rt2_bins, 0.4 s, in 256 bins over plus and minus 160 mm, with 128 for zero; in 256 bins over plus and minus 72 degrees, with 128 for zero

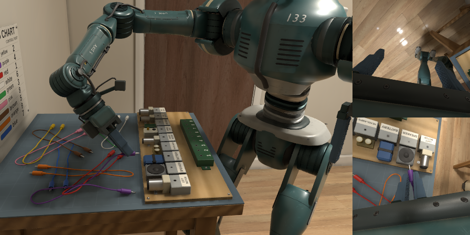R 475 -144 97, -43 41 -81, 27 91 32, 10. L 380 334 227, 0 0 -100, 0 -100 0, 110. Base. Camera 862 368 444, -68 -63 -37, -69 72 5

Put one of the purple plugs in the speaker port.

0 100 127 153 150 72 156 254 128 128 128 128 128 128 0 128 128 128
